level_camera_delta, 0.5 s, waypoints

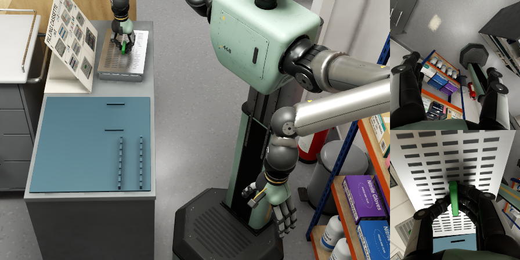R -220 1413 1805, 4 100 -1, 100 -4 -1, 8, tips 0 -15 145, 23 11 147, 0 11 146, -23 11 147. L 263 1136 781, 0 100 0, -68 0 74, 126, tips 0 76 145, 23 -74 147, 0 -74 147, -23 -74 147. Base. Camera 1487, 5 73 68, 100 -6 0

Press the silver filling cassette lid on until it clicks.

R500515500500500500492t500522490i500486494m500488494r500487494 L500500500500500500500 B500500500
